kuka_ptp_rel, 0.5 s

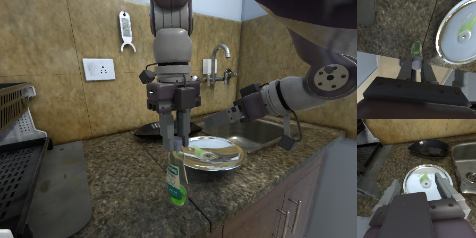R joints 3 40 64 104 -12 -90 -6, 410 -165 994, 88 15 -46, 17 -99 -1, 94. L joints -31 50 14 99 0 17 -147, 396 -15 972, -1 0 -100, 3 -100 0, 26. Torso joints 880. Camera 124 150 1116, 81 -51 -28, -54 -84 -3

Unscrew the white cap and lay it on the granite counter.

R: PTP_REL {A1 0.23, A2 -0.20, A3 -0.01, A4 0.20, A5 -0.21, A6 0.03, A7 -0.09}
L: PTP_REL {A1 -0.87, A2 -6.69, A3 -2.94, A4 1.51, A5 -0.07, A6 8.01, A7 1.96}
L: GRIP(18.0)
